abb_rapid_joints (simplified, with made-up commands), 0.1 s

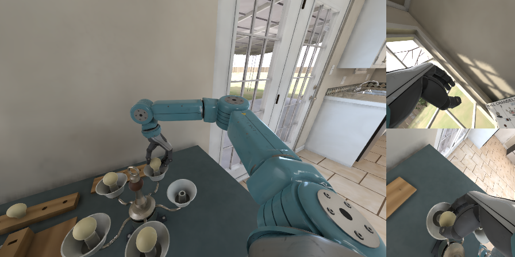R joints 122 53 -105 95 99 -101 163, 527 -325 195, 23 36 -91, -50 -76 -42, 35, tips 15 21 124, 21 71 125, 3 71 125. L joints 154 43 -62 39 70 -88 -7, 535 472 699, 57 0 -82, -82 0 -57, 30, tips 16 -24 124, 21 -69 125, 4 -69 125. Torso joints 214. Base. Head -54 25. Camera 162 -75 540, 53 -74 -42, -81 -58 0
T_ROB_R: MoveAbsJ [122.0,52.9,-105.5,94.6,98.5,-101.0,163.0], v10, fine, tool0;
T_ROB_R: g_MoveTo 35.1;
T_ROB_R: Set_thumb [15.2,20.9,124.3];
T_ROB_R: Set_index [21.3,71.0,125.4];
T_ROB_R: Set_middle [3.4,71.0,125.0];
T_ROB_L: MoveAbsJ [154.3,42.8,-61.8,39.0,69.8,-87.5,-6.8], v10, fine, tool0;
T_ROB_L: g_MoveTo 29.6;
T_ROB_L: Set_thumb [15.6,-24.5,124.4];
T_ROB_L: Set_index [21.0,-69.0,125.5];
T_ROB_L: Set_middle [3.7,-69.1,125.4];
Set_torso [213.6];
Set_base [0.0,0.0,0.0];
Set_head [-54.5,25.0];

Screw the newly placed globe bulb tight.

T_ROB_R: MoveAbsJ [121.9,52.7,-105.5,94.3,98.6,-101.2,163.0], v20, fine, tool0;
T_ROB_R: g_MoveTo 20.1;
T_ROB_R: Set_thumb [16.2,26.5,123.3];
T_ROB_R: Set_index [21.3,67.0,124.4];
T_ROB_R: Set_middle [3.4,69.1,124.5];
T_ROB_L: Set_thumb [15.6,-24.6,124.4];
T_ROB_L: Set_middle [3.8,-69.2,125.3];
Set_base [0.0,0.2,0.0];
